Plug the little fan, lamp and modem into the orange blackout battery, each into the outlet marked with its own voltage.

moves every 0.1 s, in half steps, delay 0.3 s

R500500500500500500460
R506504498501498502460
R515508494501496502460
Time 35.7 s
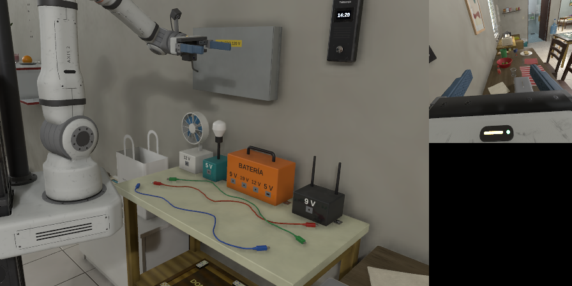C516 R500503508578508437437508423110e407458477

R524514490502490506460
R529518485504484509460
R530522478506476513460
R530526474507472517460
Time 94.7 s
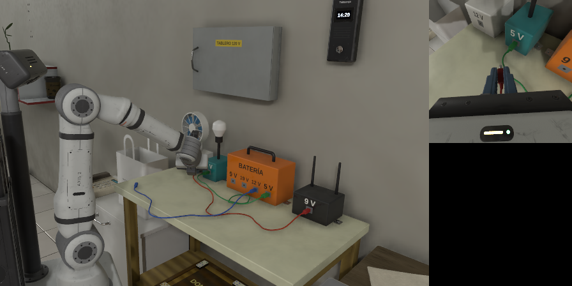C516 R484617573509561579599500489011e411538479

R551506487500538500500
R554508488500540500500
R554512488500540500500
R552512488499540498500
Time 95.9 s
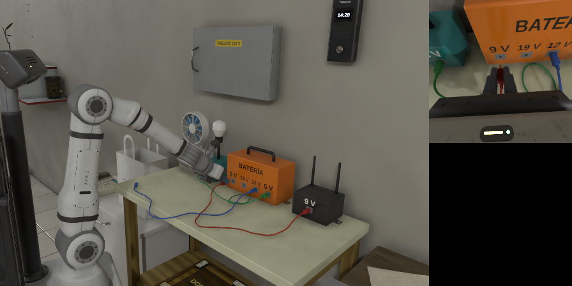C516 R511625568555562556572500430011e419539486

hold
R504500505
R510502509
R512504512
R512502512
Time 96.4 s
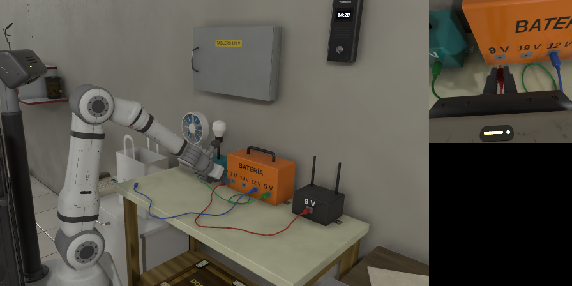C516 R512625569555562556571500430011e419539486

R511500510
R510500509
R508500509
R508498509
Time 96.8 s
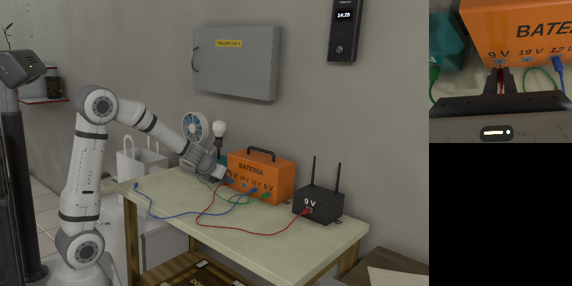C516 R514626571555562556571500430011e422540488

R508498509
R512498512
R516498517502500499500
R520500522
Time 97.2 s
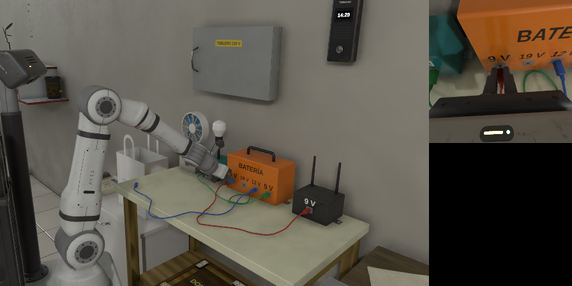C516 R515626572555562556571500430011e423540489

hold
R513500514
R511500510
hold
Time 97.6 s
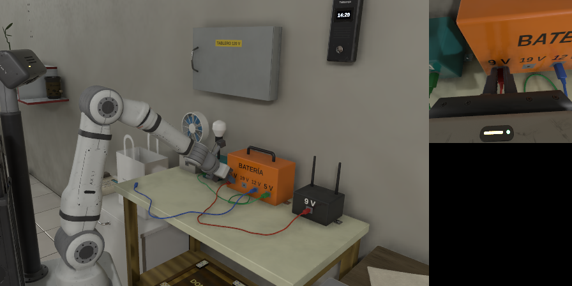C516 R517626574555562556572500430011e424541490

hold
R504500505
R499500498
hold
hold
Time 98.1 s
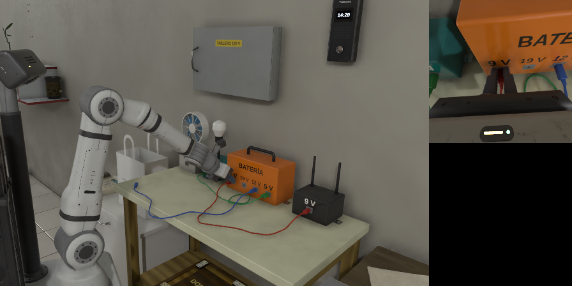C516 R517626574555562556572500430011e424541490

R499500498
hold
hold
hold
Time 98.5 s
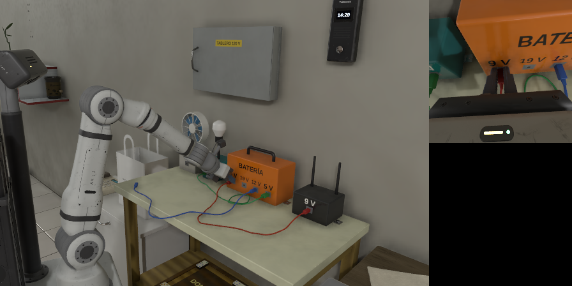C516 R517626574555561557572500430011e424541490

R499500498500500500522
hold
hold
hold
hold
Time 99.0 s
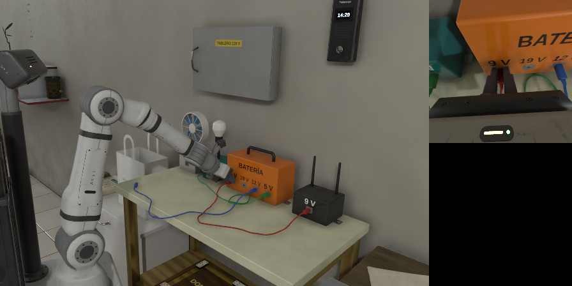C516 R517626574555561557572500430011e424541490

hold
R495494498
R491484493501500497500
R474470490503498497500
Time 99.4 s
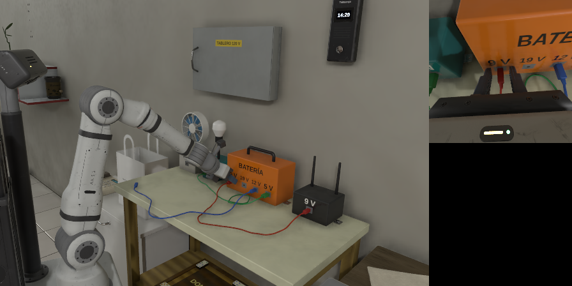C516 R516626573555561557572500430033e424541490

R452462486503494497500
R430460489503486497500
R416466493502474499500
R410478498501466502500
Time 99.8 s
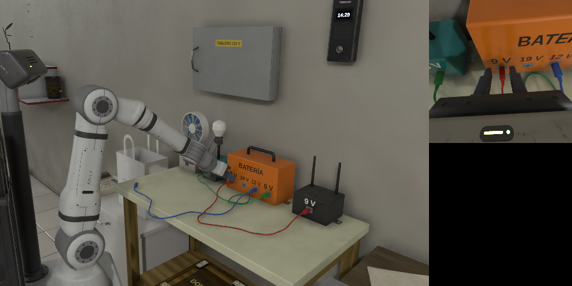C516 R511621571555560558573500431033e418539485

R408486499499462503500
R409490500496462502500
R409494502496462502500
R409496502496462502500
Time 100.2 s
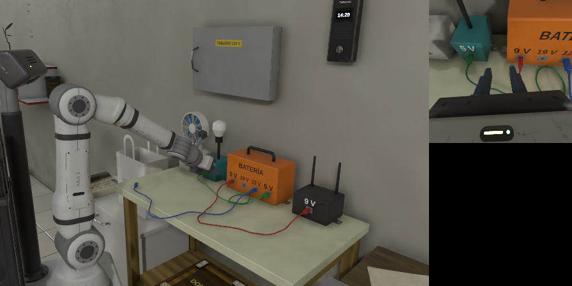C516 R494615570542559569585500448033e407538476

R409498502494462502500
R409498502494460502500
R409500502496460502500
R409502500496462502500
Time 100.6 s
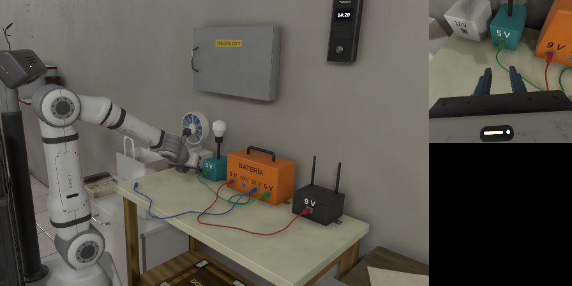C516 R478614571525561575595499469033e402538472

R409504500496462502500
R409506502496462502500
R411508501498462501500
R409512502498462501500
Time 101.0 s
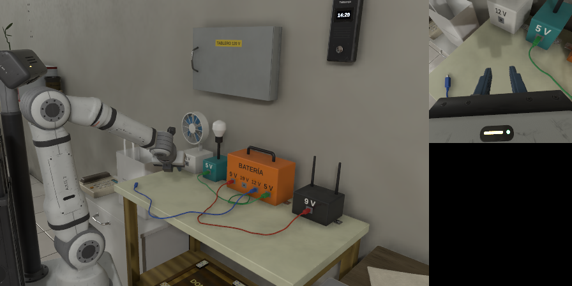C516 R457615571502563577600499498033e396539466

R409514500498460501500
R413520501498464501500
R419528500498468501500
R437532501498478501500
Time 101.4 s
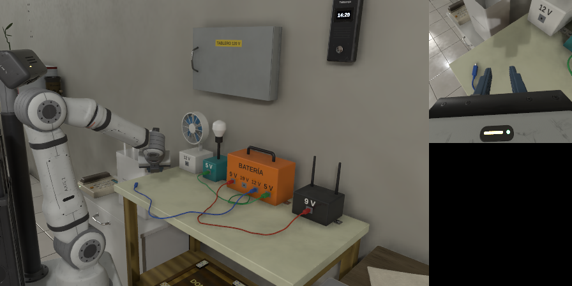C516 R438617571481565574597500525033e396539463

R461532501498488501500
R483522501
R496512500500498500500
hold
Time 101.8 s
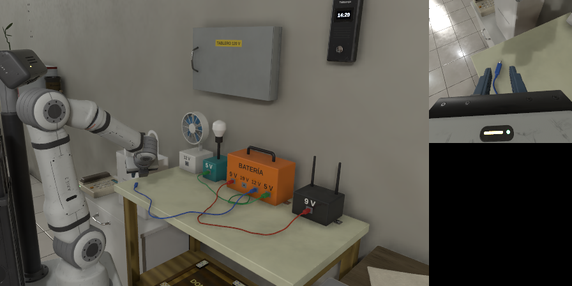C516 R425623571470566569592500540033e398539464

hold
R497500508
R493504518
R489514529
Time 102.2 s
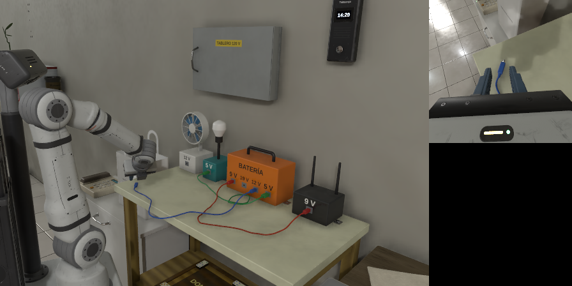C516 R425624571469566569591500541033e399539464

R486524532500502500500
R488532527
R492534517
R499528507
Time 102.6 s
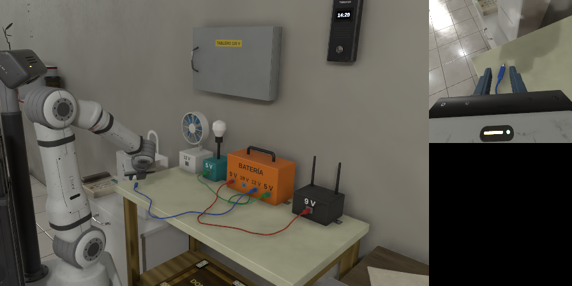C516 R423626575469566569591500541033e401539467

R499520503
R500510500
hold
hold
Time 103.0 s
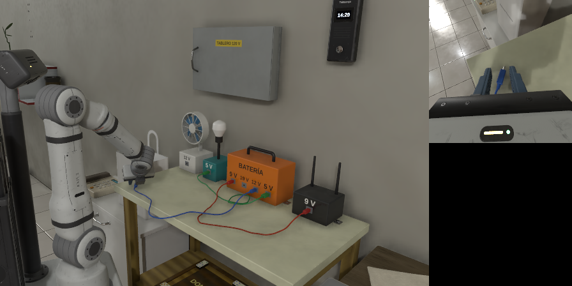C516 R422632578470566569592500540033e404538472

R500500500500500500467
hold
hold
hold
hold
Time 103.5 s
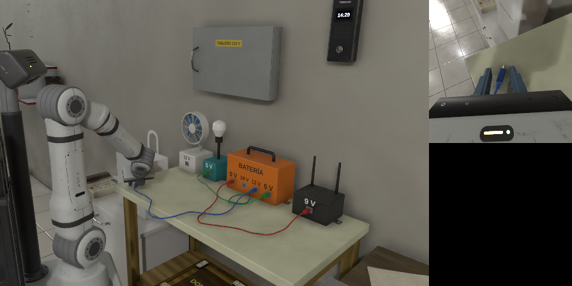C516 R422633578470566569592500540030e405538473

hold
hold
hold
R503486501500502500500
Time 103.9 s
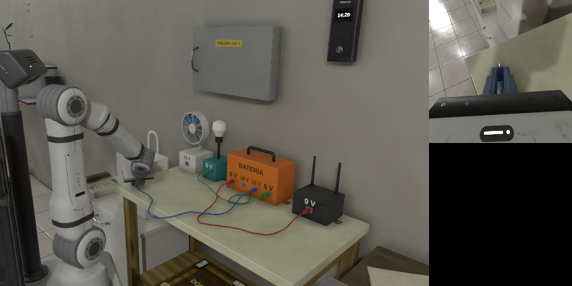C516 R422633578470566569592500540011e405538473

R506472504503504501500
R515456513504512500500
R523452523504522500500
R532452530505532502500
R537458534507536501500
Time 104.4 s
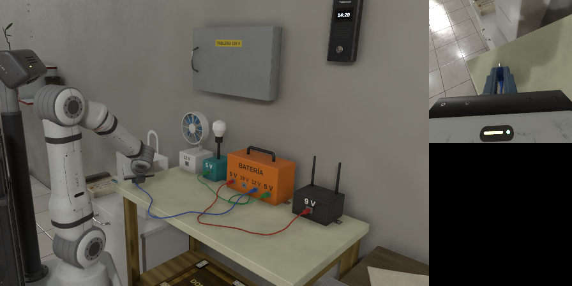C516 R422630579471565570592500538011e404538472

R541468539509538500500
R542474541508538499500
R546480541508540499500
R546484541508540499500
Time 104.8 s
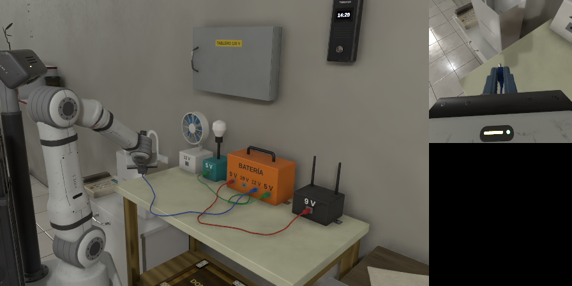C516 R429621585486562577598500517011e402539468

R544490542506540499500
R544492542504538500500
R541498539502536499500
R538500533498534501500
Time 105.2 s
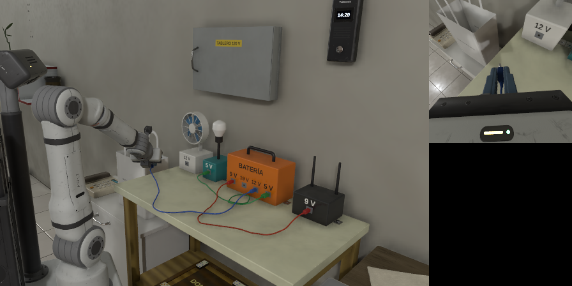C516 R438617593509558581599499490011e404538470

R538504533496534502500
R543506538494536502500
R544510542493536503500
R544514542493538505500
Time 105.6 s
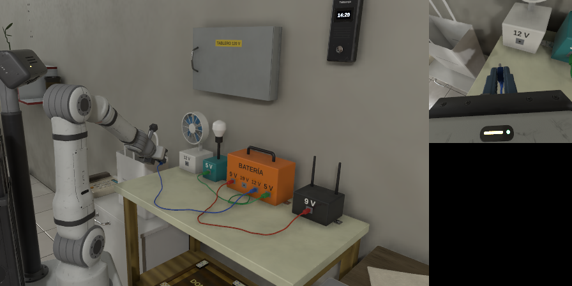C516 R447617602531558575593500462011e408538480

R544518540493536505500
R543522538495532504500
R538524532494526502500
R528522525496516502500
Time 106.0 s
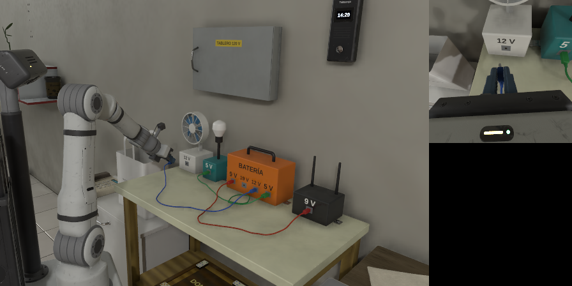C516 R455620609545563564582500442011e410539490

R516516517498508501500
hold
hold
hold
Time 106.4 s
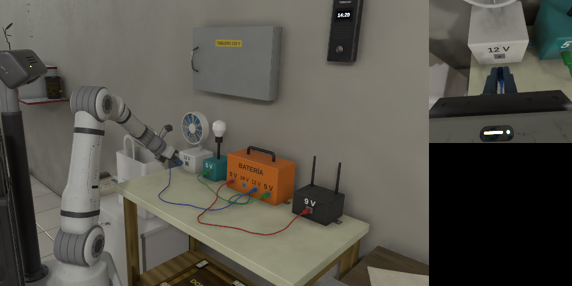C516 R462625615553566554572499430011e413542503

R500500500
hold
R503502503
R505502507
R508504509
R508502509
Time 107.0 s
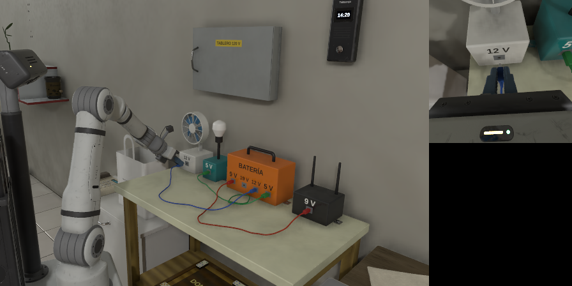C516 R462625616553566554571500430011e413543505

R508500509
R508500509
R508500509
R508500508
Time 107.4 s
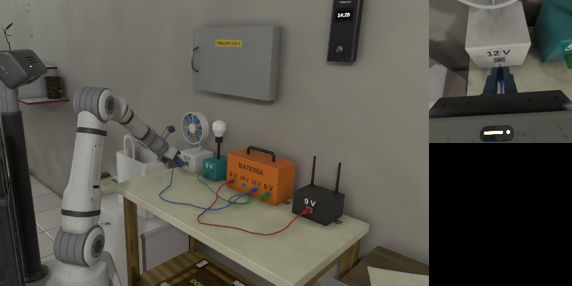C516 R464626617553566554571500430011e414543507

R508498509
R512498512
R515500515
R518500516
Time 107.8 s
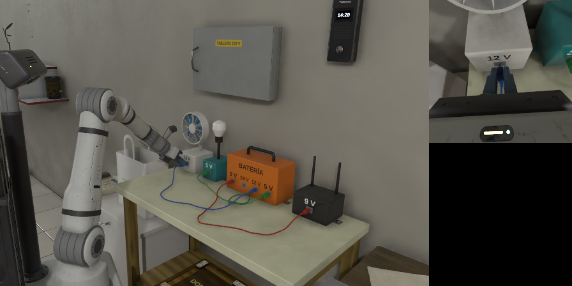C516 R465626619553566553571500430011e415544508

hold
R514500511
hold
hold
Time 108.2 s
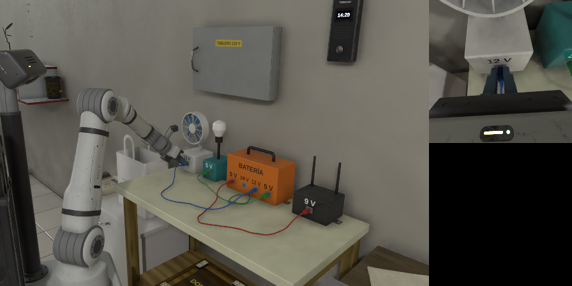C516 R466626620552567553571500430011e416545510

R506500504
R499500498
hold
hold
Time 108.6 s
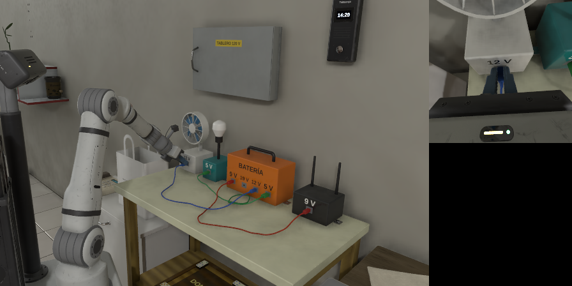C516 R466626620552567553571500430011e416545510

R499500498500500500523
hold
hold
R499498498
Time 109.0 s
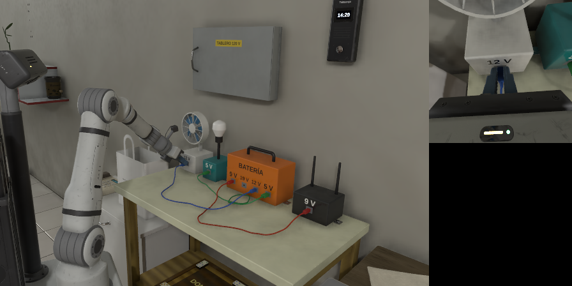C516 R466626620553566554571500430011e415544510

hold
hold
R500498500
R497490497
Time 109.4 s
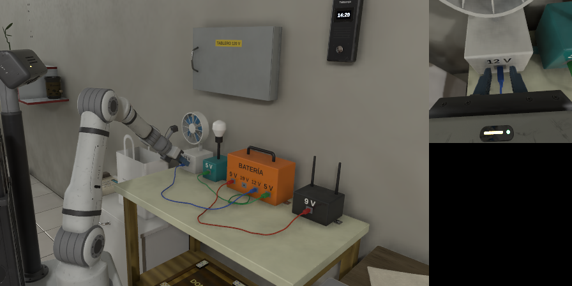C516 R466626620553566554571500430034e415544509

R492478491502500499500
R483458481502502499500
R475442472503506497500
R465426460505514496500
R461420451505522496500
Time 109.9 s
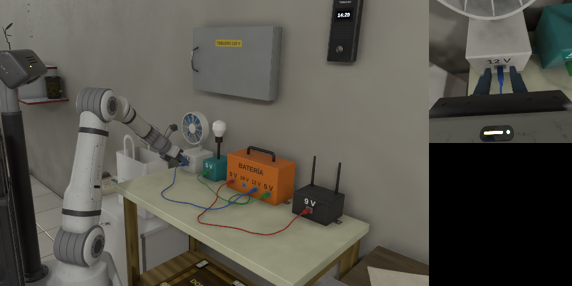C516 R466624619553565554571500430034e415544508

R459416446504526494500
R460418448504526494500
R463426451504524494500
R469436459504522494500
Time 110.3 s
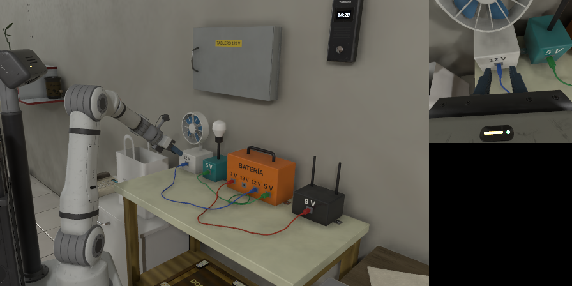C516 R459610612559563551565500424034e410540497

R478454470502514495500
R485470480501508497500
R493486490
hold
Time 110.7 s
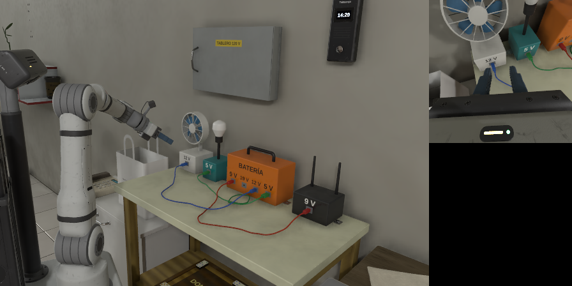C516 R451594601570558541550500413034e407539486

hold
hold
hold
hold
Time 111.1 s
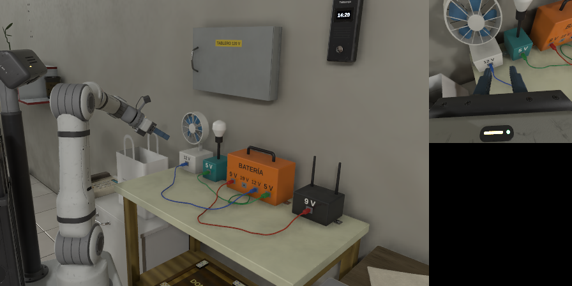C516 R450591599572558539548500412034e407539485

hold
hold
hold
hold
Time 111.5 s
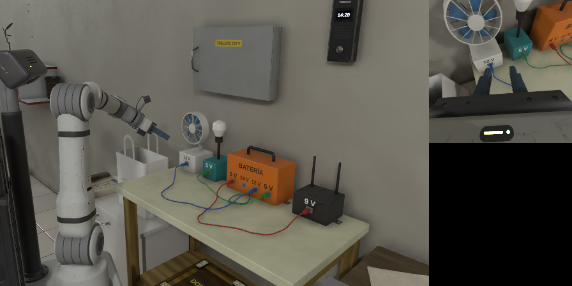C516 R450591599572558539548500412034e407539485

hold
hold
hold
hold
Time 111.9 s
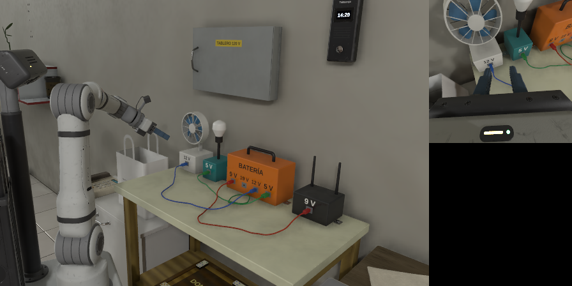C516 R450591599572558539548500412034e407539485

done
